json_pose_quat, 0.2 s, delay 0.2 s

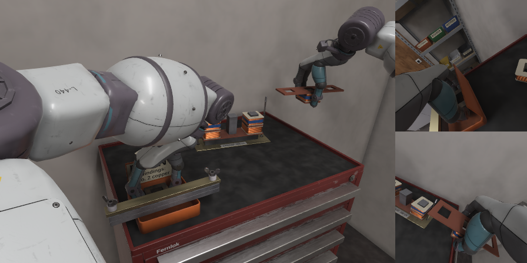R 948 -258 159, 3 0 -100, 100 -1 3, 51, tips 21 25 153, 30 96 155, 6 97 155. L 768 249 30, 0 2 -100, 18 -98 -2, 56, tips 22 -24 153, 29 -100 155, 6 -100 155. Camera 235 292 455, 86 -23 -45, -25 -97 0
{"right": {"position": [0.948, -0.258, 0.159], "rotation": [0.012, 0.712, 0.702, 0.011], "gripper": 0.051, "thumb": [0.021, 0.025, 0.153], "index": [0.030, 0.096, 0.155], "middle": [0.006, 0.097, 0.155]}, "left": {"position": [0.768, 0.249, 0.030], "rotation": [0.010, -0.996, -0.091, 0.000], "gripper": 0.056, "thumb": [0.022, -0.024, 0.153], "index": [0.029, -0.100, 0.155], "middle": [0.006, -0.100, 0.155]}}

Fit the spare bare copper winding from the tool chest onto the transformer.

{"right": {"position": [0.947, -0.258, 0.160], "gripper": 0.036, "thumb": [0.023, 0.044, 0.149], "index": [0.030, 0.085, 0.153], "middle": [0.006, 0.090, 0.153]}, "left": {"position": [0.767, 0.249, 0.030], "gripper": 0.076, "thumb": [0.022, -0.013, 0.153], "index": [0.030, -0.105, 0.155], "middle": [0.006, -0.111, 0.155]}}
